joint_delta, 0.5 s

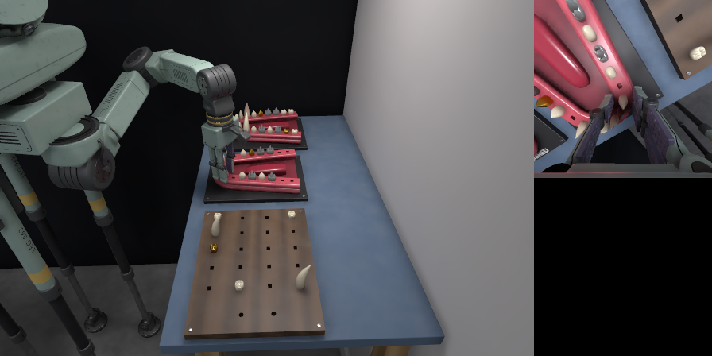R joints -89 108 67 127 62 96 -17, 544 116 47, 0 0 -100, -44 -90 0, 30. Torso joints 570. Camera 770 -622 584, -12 80 -59, 99 14 -1

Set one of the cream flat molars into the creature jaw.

R502523459464461532510500
